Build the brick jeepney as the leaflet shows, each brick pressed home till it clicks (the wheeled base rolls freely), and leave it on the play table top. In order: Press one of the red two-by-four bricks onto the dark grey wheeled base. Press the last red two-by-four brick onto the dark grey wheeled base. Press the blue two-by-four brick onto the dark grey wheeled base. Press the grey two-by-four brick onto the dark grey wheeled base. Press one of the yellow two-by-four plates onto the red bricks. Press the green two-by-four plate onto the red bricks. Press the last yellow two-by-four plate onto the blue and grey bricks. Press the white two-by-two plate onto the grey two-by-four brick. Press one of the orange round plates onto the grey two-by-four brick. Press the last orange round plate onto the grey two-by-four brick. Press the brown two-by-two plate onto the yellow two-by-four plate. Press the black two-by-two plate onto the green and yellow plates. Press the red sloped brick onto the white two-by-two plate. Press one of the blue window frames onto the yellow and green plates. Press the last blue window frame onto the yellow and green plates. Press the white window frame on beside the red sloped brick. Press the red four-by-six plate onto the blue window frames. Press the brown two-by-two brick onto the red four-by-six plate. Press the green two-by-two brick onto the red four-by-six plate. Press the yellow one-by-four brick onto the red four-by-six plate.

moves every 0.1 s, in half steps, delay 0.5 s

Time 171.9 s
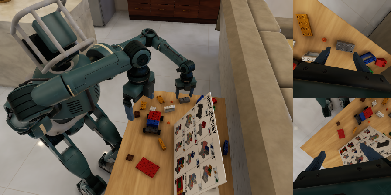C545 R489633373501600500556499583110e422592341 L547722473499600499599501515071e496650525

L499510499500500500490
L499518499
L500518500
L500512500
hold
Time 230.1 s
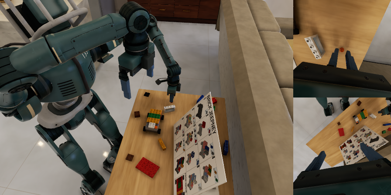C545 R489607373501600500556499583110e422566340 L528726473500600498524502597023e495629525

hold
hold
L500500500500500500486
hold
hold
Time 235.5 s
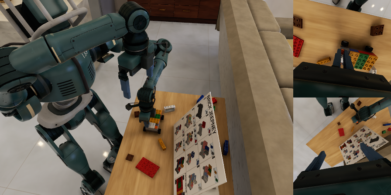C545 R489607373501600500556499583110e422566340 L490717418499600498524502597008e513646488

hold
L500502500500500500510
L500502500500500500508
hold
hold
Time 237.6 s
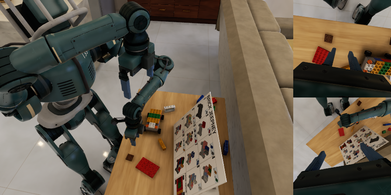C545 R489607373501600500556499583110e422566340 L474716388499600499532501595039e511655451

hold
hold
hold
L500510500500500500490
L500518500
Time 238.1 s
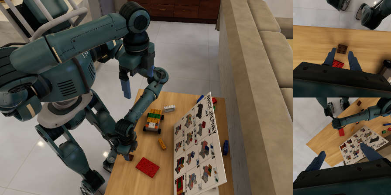C545 R489607373501600500556499583110e422566340 L469726380499600499536501593039e506659444

L500518500
L500512500
hold
hold
L500500500500500500470
hold
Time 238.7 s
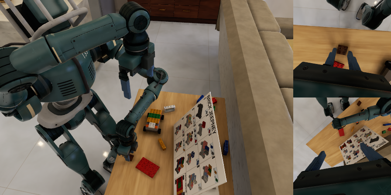C545 R489607373501600500556499583110e422566340 L469728380499600499536501593029e505660445

hold
hold
hold
hold
L504482507
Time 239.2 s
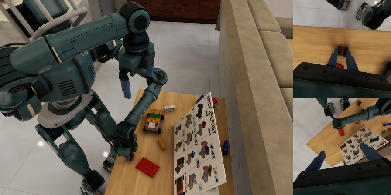C545 R489607373501600500556499583110e422566340 L469729380499600499536501593025e505661445

L510462518e520478517
L523448542500498500500e531468540
L534444562501496501500e537466565
L544450578501496501500e535464583
L547458586500496500500e530464595
L547466589500494500500e520466602
L550472589501494501500e510466606
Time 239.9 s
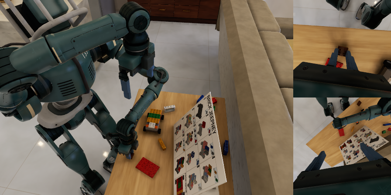C545 R489607373501600500556499583110e422566340 L470724383499600499536502593024e509657449

L551478590501494501500e502462609
L551484590501494499500e492464607
L551488593501494499500e482462609
L550494592500494500500e470462606
L548502588500494500500e465462598
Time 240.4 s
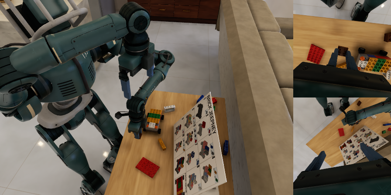C545 R489607373501600500556499583110e422566340 L482712405499600498531502595024e516647476

L544508581
L534514559501498499500
L520518537
L509514517
hold
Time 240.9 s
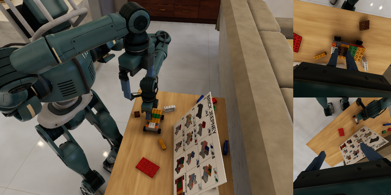C545 R489607373501600500556499583110e422566340 L496708430499600498526502597024e509636506

hold
hold
hold
hold
hold
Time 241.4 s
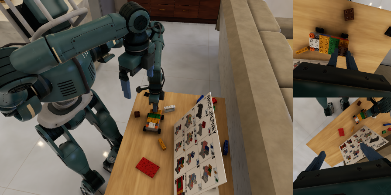C545 R489607373501600500556499583110e422566340 L502711442500600498524502597024e504634514

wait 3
L503504500500498500500
L503510500
L500510500
L499508501
L499508501
L499508501
L499512501
L500518503
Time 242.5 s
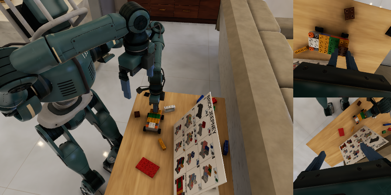C545 R489607373501600500556499583110e422566340 L502713441500600498523502597024e505634513

L500524506
L500526506
L500528506
L500524506
L500514506
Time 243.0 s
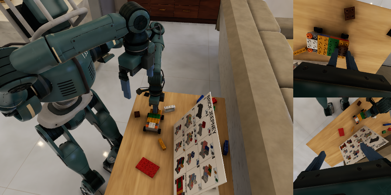C545 R489607373501600500556499583110e422566340 L502715441500600498524502597024e505635513

L500502503
L500500500
L500500500501500501500
hold
hold
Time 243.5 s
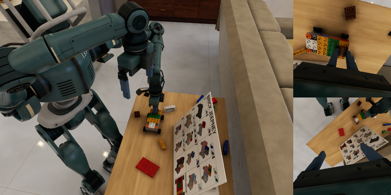C545 R489607373501600500556499583110e422566340 L502715441500600498524502597024e505635513

hold
hold
hold
hold
L500500500501500501510
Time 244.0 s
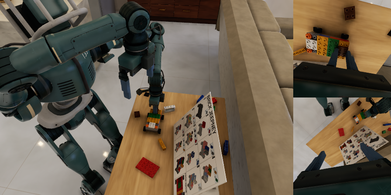C545 R489607373501600500556499583110e422566340 L502715442500600498524502597024e505635513

L500500500501500501508
hold
hold
hold
hold
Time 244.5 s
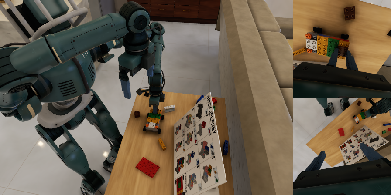C545 R489607373501600500556499583110e422566340 L502715442500600498524502597024e505635513

L499488504
L496474513500500500507
L490472538500502500500
L483480565
L477492585500504500500
L475502593500508500500
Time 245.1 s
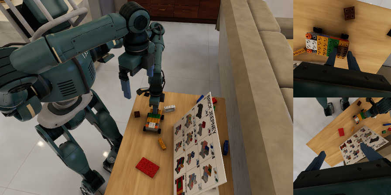C545 R489607373501600500556499583110e422566340 L502714442499600499524501597032e504635513

L475512596500510500500
L476522595500508500500
L478530591500508500500
L479536586500510500500
L480544579500508500500e463474517
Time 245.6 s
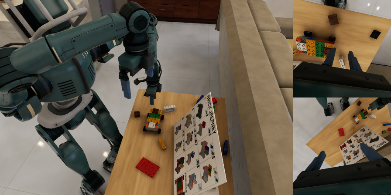C545 R489607373501600500556499583110e422566340 L497710460499600499527502596039e491625529

L483550565501506501500e482490510
L490544544
L494532523500502500500
L499516507
hold
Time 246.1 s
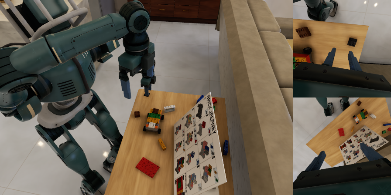C545 R489607373501600500556499583110e422566340 L491718483499600498535502594039e476613538

L500500500
hold
hold
L500510500500500500490
L500518500
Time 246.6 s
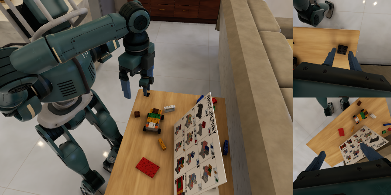C545 R489607373501600500556499583110e422566340 L489726489499600498536502593039e476614538

L500516500
L501510501
L500506500
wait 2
L501500499500500500470
hold
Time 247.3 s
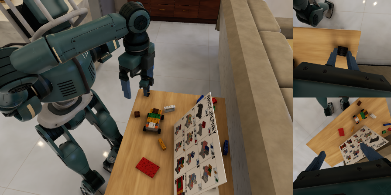C545 R489607373501600500556499583110e422566340 L489729490499600498536502593029e478616537

hold
hold
hold
hold
L500482494
L503462483
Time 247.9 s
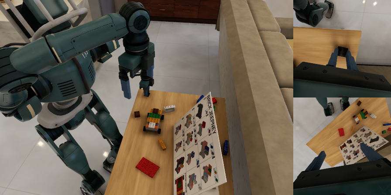C545 R489607373501600500556499583110e422566340 L489729489499600498536502593025e479616537

L507448462500498500500
L508442441500496500500
L511444424501496501500
L513452417501494501500
L514458412500494500500
L514464409499492499500
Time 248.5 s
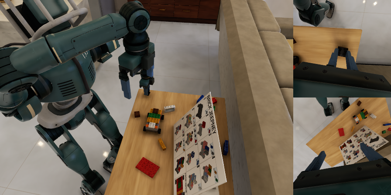C545 R489607373501600500556499583110e422566340 L490722485499600498536502593024e477614538

L514470407500492500500
L514478407500492500500
L514486404500494500500e573538424
L514494404500494500500
L514510412499494499500
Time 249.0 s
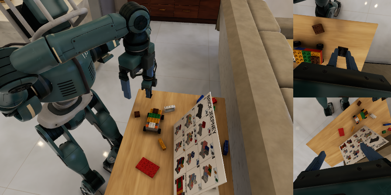C545 R489607373501600500556499583110e422566340 L494709463499600498531502595024e488623531

L511522424
L508526446500498500500
L504526470500498500500
L501516490
hold
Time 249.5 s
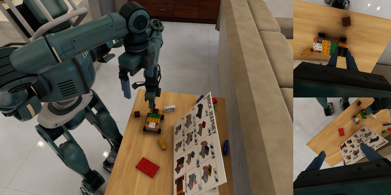C545 R489607373501600500556499583110e422566340 L498707438499600499525501597024e507634511

hold
hold
hold
hold
hold
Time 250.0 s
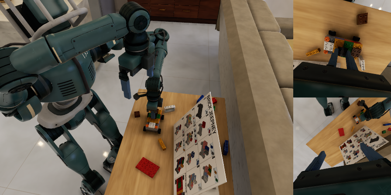C545 R489607373501600500556499583110e422566340 L499712430499600499523501597024e510638502

L500506500
L501512501
L500512500
L500508500
L500506500
L499508501
L499512501
L500518503
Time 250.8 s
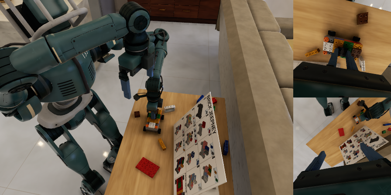C545 R489607373501600500556499583110e422566340 L499713430499600499524501597024e510639502

L501526504
L500528506
hold
hold
L500516503
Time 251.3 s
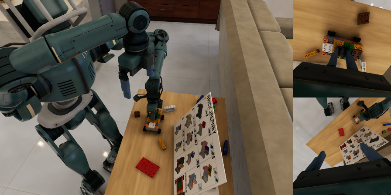C545 R489607373501600500556499583110e422566340 L499715430500600499524501597025e510640502

L500504503
L500502500
hold
L500502500
hold
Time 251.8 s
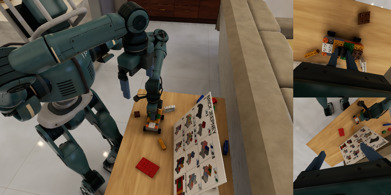C545 R489607373501600500556499583110e422566340 L499715430500600498524502597024e510640502

L500502500501500501510
L500502500501500501508
hold
hold
hold
